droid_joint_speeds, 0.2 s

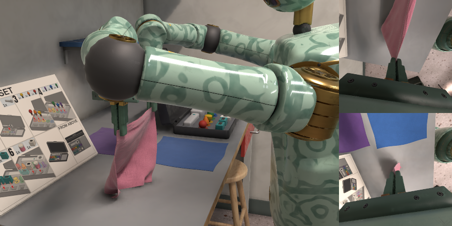R joints 114 24 -86 98 -120 119 -56, 500 -78 203, 0 0 -100, -100 0 0, 3. L joints 118 33 -93 103 141 -114 17, 499 131 201, 0 0 -100, -100 0 0, 3. Torso joints 221. Base. Camera 135 863 469, 30 -91 -27, -95 -31 -1

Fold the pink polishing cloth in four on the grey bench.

[0.28, -0.16, -0.07, -0.53, 0.12, 0.14, -0.43, 0.94, 0.20, -0.18, 0.01, -0.55, 0.32, -0.27, -0.19, 0.95, 0.000, 0.000, 0.000, 0.00]
